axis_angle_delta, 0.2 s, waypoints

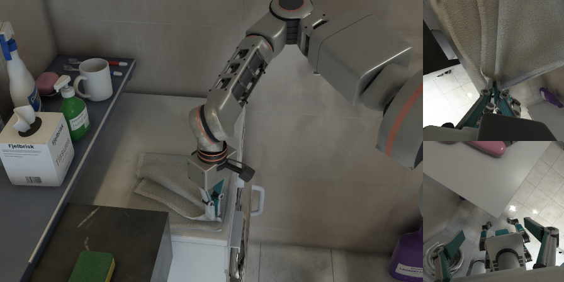R 495 19 899, 0 0 -100, 0 -100 0, 144. L -193 549 786, 0 0 -100, 99 13 0, 4. Camera -626 -19 1596, 46 61 -64, 79 -61 -1

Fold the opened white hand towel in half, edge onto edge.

right position: 0.0 0.0 0.0; gripper: 14.4
left position: -0.1 -0.3 0.2; gripper: 4.0
